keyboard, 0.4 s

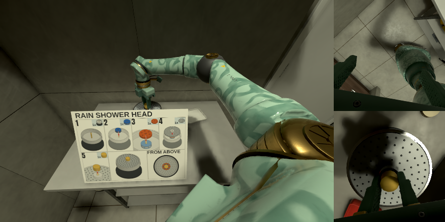R -111 408 505, 1 100 0, 67 -1 -74, 29. L -470 194 -132, 0 100 0, 76 0 66, 110. Base. Head -41 42. Camera 545, 0 67 74, 100 0 0

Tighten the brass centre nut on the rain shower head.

R> e27 x14
